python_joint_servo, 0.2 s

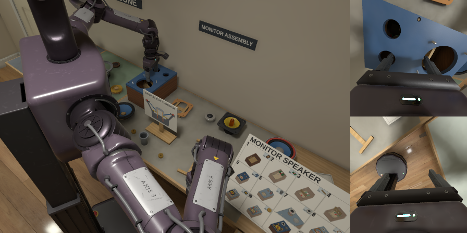R joints 110 83 -129 133 -74 -12 138, 302 -311 193, 0 0 -100, 0 -100 0, 110. L joints 91 64 -122 74 -60 9 -130, 473 493 123, 0 0 -100, -78 -63 0, 83. Torso joints 870. Base. Camera 51 -604 979, 33 62 -71, 89 -45 2
right.servo_j([1.918, 1.454, -2.254, 2.327, -1.294, -0.201, 2.402])
right.gripper.move(0.110)
left.servo_j([1.596, 1.124, -2.133, 1.283, -1.047, 0.156, -2.261])
left.gripper.move(0.083)
torso.move(0.870)
base.move(0.000, 0.000, 0.000)

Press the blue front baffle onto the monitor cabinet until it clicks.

right.servo_j([1.918, 1.455, -2.254, 2.328, -1.294, -0.202, 2.402])
left.servo_j([1.596, 1.123, -2.134, 1.282, -1.048, 0.156, -2.261])
